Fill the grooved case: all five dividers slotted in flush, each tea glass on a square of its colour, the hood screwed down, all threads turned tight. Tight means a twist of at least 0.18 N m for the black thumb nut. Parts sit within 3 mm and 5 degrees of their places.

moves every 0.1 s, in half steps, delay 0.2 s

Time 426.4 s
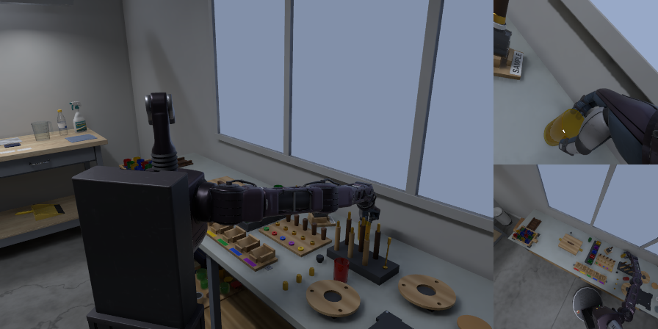C518 R611663563500600499563500578040t513510605i520564605m505562605r492533553l482532548e553604496

R496474498r500500498l500500498
R498450498
R496426500r500500498l500500498
R496408500e510448481
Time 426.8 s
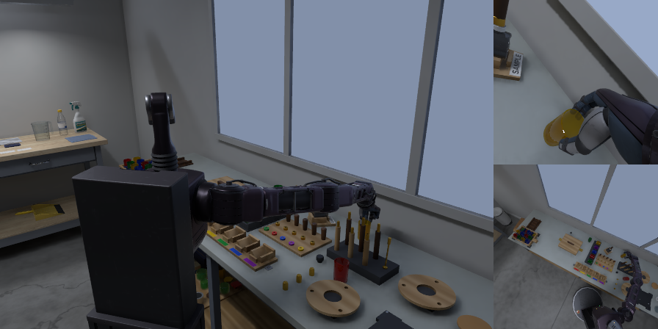C518 R611661563500600499563501578040t513510605i520563606m505562606r492533552l483533546e554603495

R492404499
R487402505500498500500r500501498l500501499
R476406513
R463412524500496500500
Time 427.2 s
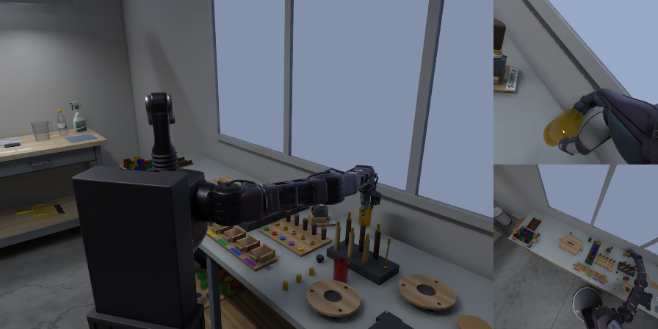C518 R611642563500600499562500578040t513510605i520563606m505562606r492533550l482533545e556591491

R448422534500494500500
R433436545500492500500
R421452555500490500500r500501499l500501499
R415466561500488500500e483476528
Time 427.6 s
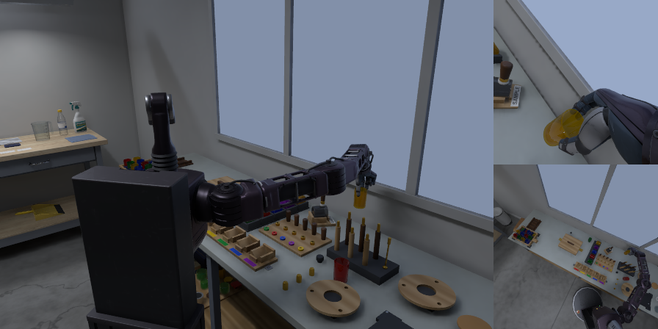C518 R603625569500600500560500580040t513510605i520563606m505562606r492534548l482534544e555584492

R410474564500488500500e478478532
R408480562500488500500e478484538
R408482562502488500500e475486539
R410480564502488500500r499501499
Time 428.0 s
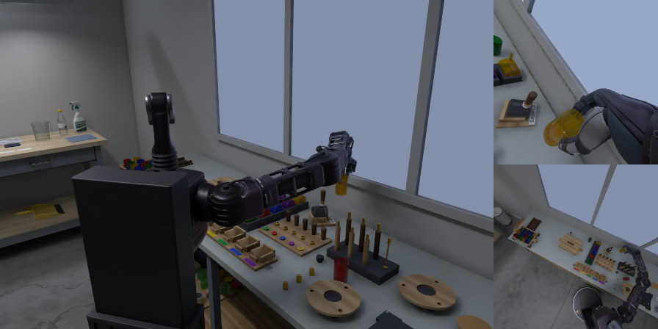C518 R586619582500600499553500585040t513510605i520563606m505562606r492535547l482535543e551580499

R412480562502490500500
R424484552500490500500
R446488536
R470492519500496500500
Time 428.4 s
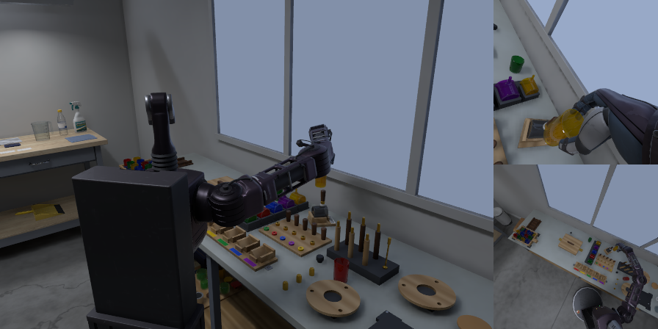C518 R568615595500600500546500589040t513510605i520563606m505562606r491536547l482535543e545578509

R485494506
hold
hold
hold
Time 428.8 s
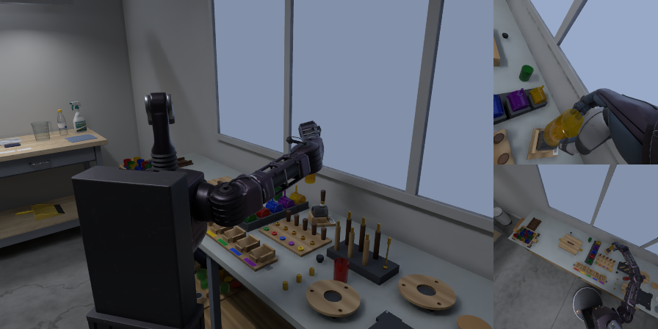C518 R563614599500600500544500590040t513510605i520563606m505562606r491536547l482535543e543577511

B501501500
B503504501
B506509502
B510514504
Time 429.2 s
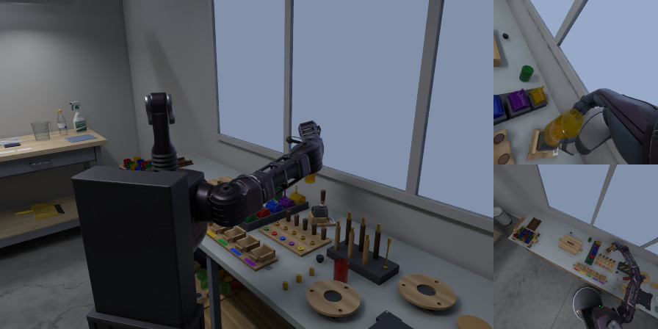C518 R562614599500600500544500590040t513510605i520563606m505562606r491536547l482535543e542577512

B513518505
B516522506
B519527507
B522531508
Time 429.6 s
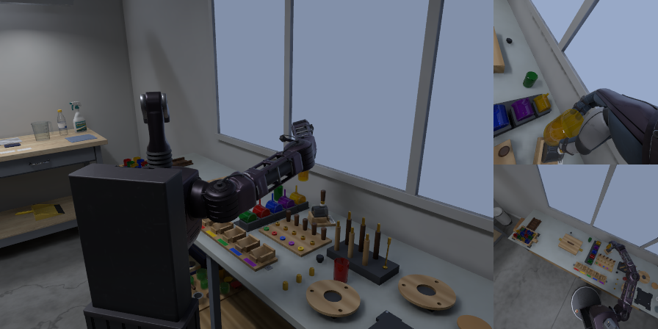C518 R555614607500600500543500590040t513510605i520563606m505562606r491536547l482535543e538577518

B525535509
B528539511
B530541511
B532546512
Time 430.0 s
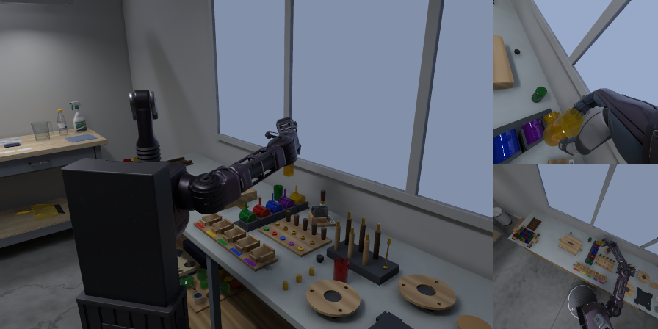C518 R538614626500600500540500592040t513510605i520563606m505562606r491536547l482535543e522577537

B534549513
B536551514
B538553514
B539555514
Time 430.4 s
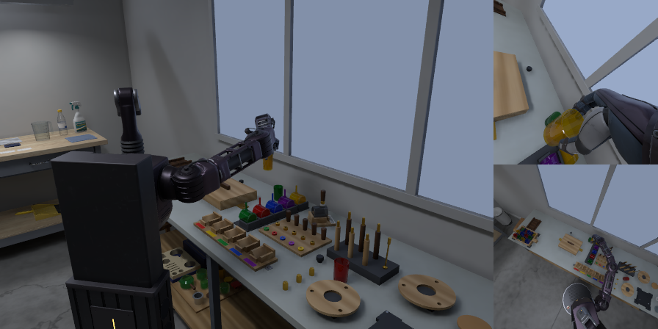C518 R515614649500600500536500593040t513510605i520563606m505562606r491536547l482535543e502577560

B540557515
B541558516
B542560516
R496498500 B542560516
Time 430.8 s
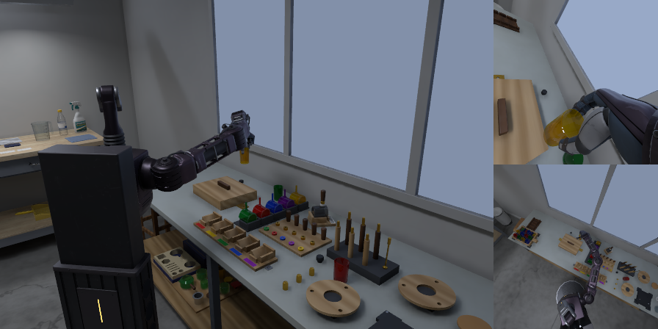C518 R486614676500600500532500595040t513510605i520563606m505562606r491536547l482535543e477577586

B542560516
B542560516
B542559515
B541558515
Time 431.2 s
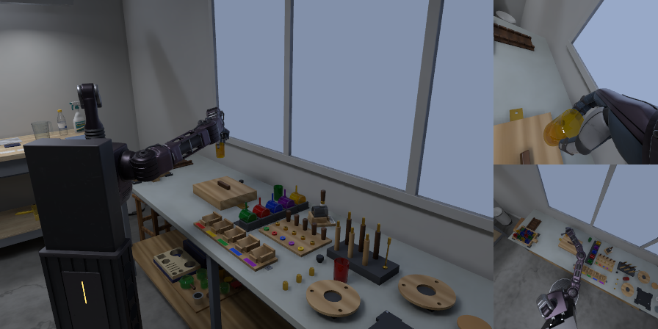C518 R454614703500600500528500596040t513510605i520563606m505562606r491536547l482535543e450577613

B540557515
B539556515
B538553514
B536551514
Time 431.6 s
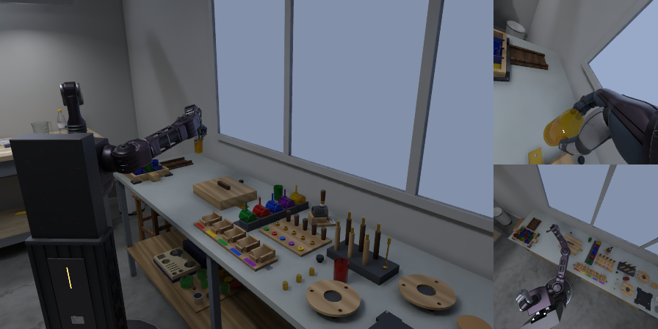C518 R423614727500600500523500597040t513510605i520563606m505562606r491536547l482535543e423577636

B535549513
B532546512
B531543512
B528539511
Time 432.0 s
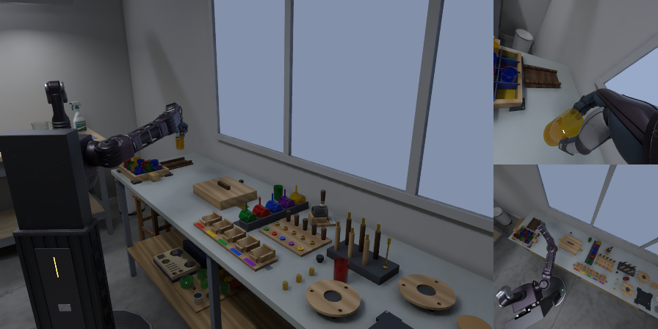C518 R395614746500600500519500598040t513510605i520563606m505562606r491536547l482535543e399577656

B525535509
B522531508
B520527507
B517523506
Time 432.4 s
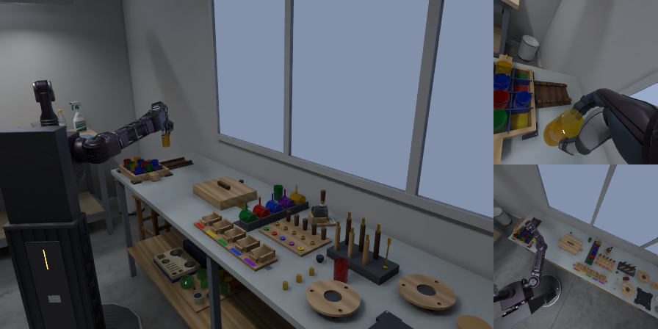C518 R374614759500600500516500599040t513510605i520563606m505562606r491536547l482535543e381577669

B514519505
B510514504
B507510503
B503505501
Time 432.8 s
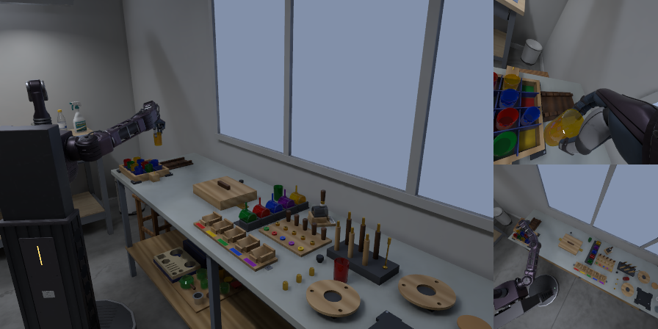C518 R363614767500600500515500599040t513510605i520563606m505562606r491536547l482535543e371577677

hold
hold
hold
hold
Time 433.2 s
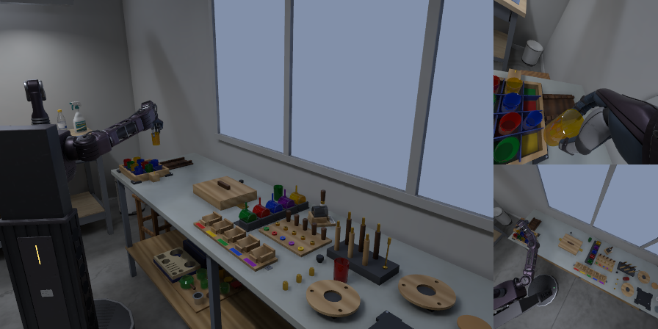C518 R362614767500600500515500599040t513510605i520563606m505562606r491536547l482535543e369577678

hold
hold
hold
hold
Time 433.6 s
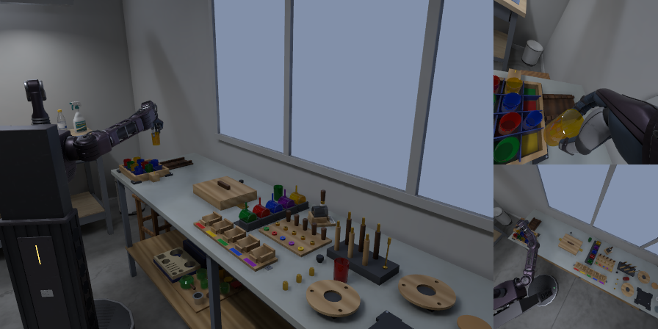C518 R361614767500600500514500599040t513510605i520563606m505562606r491536547l482535543e369577678

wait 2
R498514498
R498534500
R498560500
R496576502
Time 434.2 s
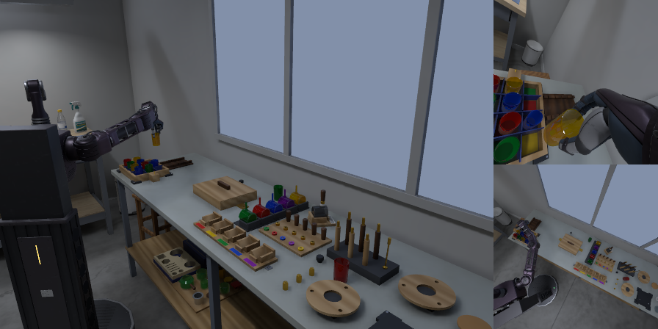C518 R361616767500600500514500599040t513510605i520563606m505562606r491536547l482535543e369578678

R498584502
R498584502
R498582500
R498582500e493538505
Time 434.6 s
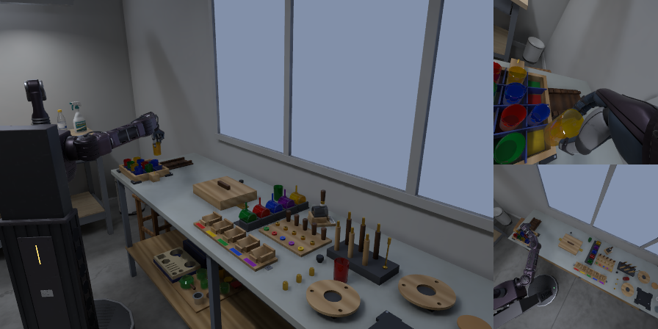C518 R361632768500600500514500599040t513510605i520563606m505562606r491536547l482535543e370585679

R498578498e494534503
R498574498e492536503
R498568498e490536503
R498560498e487530505
